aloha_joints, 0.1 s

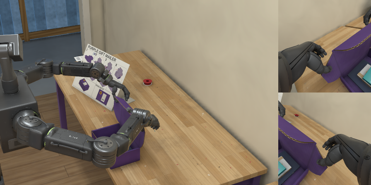R joints 79 47 -82 89 81 -42 33, 622 -137 987, -3 40 -92, 96 26 9, 41, tips 12 11 105, 17 65 105, 4 65 105, -10 66 102, -23 68 92. L joints 73 48 -74 91 75 -46 36, 616 146 987, -1 -40 -92, -97 23 -9, 39, tips 12 -14 104, 18 -65 105, 4 -66 105, -10 -66 102, -23 -67 92. Torso joints 725. Base. Camera -128 -1585 2118, 38 78 -50, 90 -44 0
[1.266, 0.840, -1.283, 1.597, 1.317, -0.808, 0.633, 0.48, 0.012, -0.014, 0.104, 0.018, -0.065, 0.105, 0.004, -0.066, 0.105, -0.010, -0.066, 0.102, -0.023, -0.067, 0.092, 1.373, 0.817, -1.433, 1.547, 1.418, -0.737, 0.584, 0.51, 0.012, 0.011, 0.105, 0.017, 0.065, 0.105, 0.004, 0.065, 0.105, -0.010, 0.066, 0.102, -0.023, 0.068, 0.092, 0.725, 0.000, 0.000, 0.000]

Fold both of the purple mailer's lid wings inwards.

[1.265, 0.840, -1.284, 1.597, 1.314, -0.807, 0.635, 0.48, 0.012, -0.014, 0.104, 0.018, -0.064, 0.105, 0.004, -0.065, 0.105, -0.010, -0.065, 0.102, -0.023, -0.067, 0.092, 1.372, 0.815, -1.432, 1.543, 1.421, -0.738, 0.582, 0.50, 0.012, 0.013, 0.105, 0.018, 0.065, 0.105, 0.003, 0.065, 0.105, -0.010, 0.066, 0.102, -0.023, 0.067, 0.092, 0.725, 0.000, 0.000, 0.000]
